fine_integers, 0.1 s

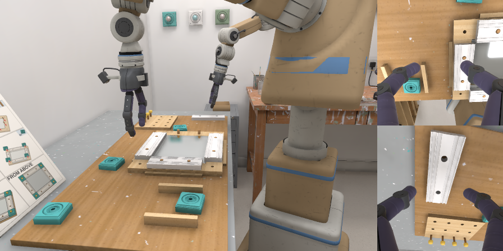R 454 -260 92, 22 13 -97, -52 85 0, 66, tips 0 -42 146, 0 41 147. L 357 351 170, 0 0 -100, 39 -92 0, 57, tips 0 37 146, 0 -36 146. Base. Camera -98 830 374, 51 -81 -30, -85 -52 -3
45352,-26042,9235,-7834,27831,1005,6622,0,-4177,14591,0,4105,14656,35652,35127,17021,30779,6249,6,5675,0,3697,14575,0,-3638,14639,0,0,0

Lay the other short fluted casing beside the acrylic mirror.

46297,-25134,7662,-6804,27719,996,6670,0,-4199,14593,0,4136,14658,35640,35096,17063,30800,6241,-9,5723,0,3712,14576,0,-3671,14643,0,0,0
